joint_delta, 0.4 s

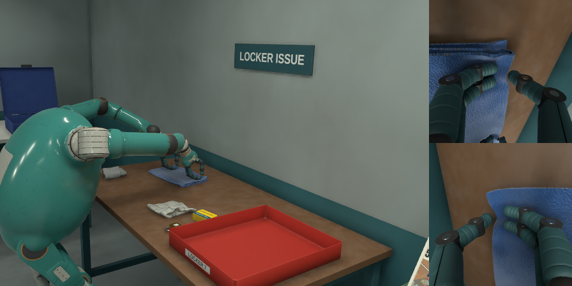R joints 104 16 -78 52 56 -66 -121, 697 54 827, 54 0 -84, -84 -13 -53, 15, tips 0 -19 145, 12 13 144, -12 11 144. L joints 105 66 -99 90 -113 45 70, 669 263 827, 53 -1 -85, 84 13 52, 15, tips 0 19 145, 12 -12 144, -12 -14 144. Torso joints 418. Base. Camera -396 -1654 1472, 55 80 -23, 83 -56 3

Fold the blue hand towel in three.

R507496508487521485481521t500497500i500517503m500520503 L512496501488547523466521t500504501i500481504m500484504 T499 B500500500
